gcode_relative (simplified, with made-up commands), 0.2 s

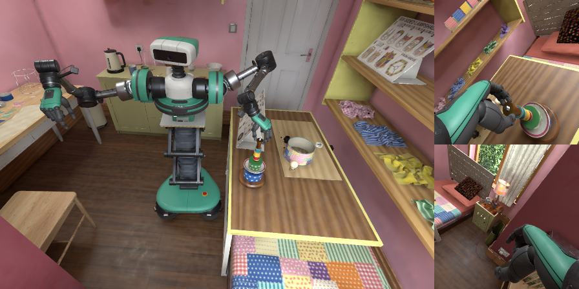R 417 -411 1208, 0 17 -99, 100 10 1, 39, tips 15 10 125, 15 83 126, 6 44 74, -10 40 66, -21 39 59. L 355 421 1076, -1 0 -100, -46 -89 0, 25, tips 16 -27 124, 24 -66 125, 6 -67 125, -10 -40 64, -21 -40 58. Base. Camera 1147 172 1705, -77 4 -64, 2 100 3

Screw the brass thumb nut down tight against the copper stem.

T1 G91 G1 X0.0 Y0.0 Z0.0 A0.0 B0.0 C0.0 S38.8
T2 G91 G1 X0.0 Y-0.4 Z-0.7 A-0.1 B0.1 C-22.0 S9.0
T2 M100 (thumb) 0.0 -2.7 -0.8
T2 M100 (index) 0.1 1.0 -0.3
T2 M100 (middle) 0.3 1.2 -0.2
T2 M100 (ring) 0.0 0.0 -1.3
T2 M100 (little) 0.1 0.0 -1.3
